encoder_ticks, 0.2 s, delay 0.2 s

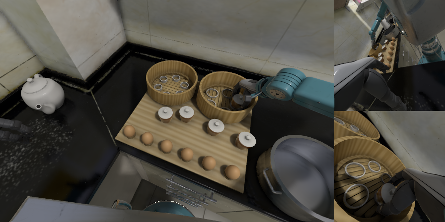R joints 77 51 -87 96 48 -50 49, 578 -249 52, 0 0 -100, 99 17 0, 62, tips 15 8 125, 21 85 126, 4 85 125. L joints -32 54 68 127 113 -103 -52, 241 412 211, 1 0 -100, -37 93 0, 96, tips 15 12 123, 21 -106 124, 4 -106 125. Torso joints 289. Base. Head 6 54. Camera 148 8 534, 58 6 -81, 11 -99 0
2921,2627,1061,3135,2590,1477,2600,62,15,8,125,21,85,126,4,85,125,1687,2658,2823,3491,3335,880,1457,96,15,12,123,21,-106,124,4,-106,125,289,0,0,2048,2121,2666

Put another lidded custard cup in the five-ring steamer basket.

2953,2639,1078,3171,2622,1433,2589,62,15,7,125,21,85,126,4,86,125,1687,2658,2823,3491,3335,880,1456,96,15,12,123,21,-106,124,4,-106,125,289,0,0,2048,2121,2666
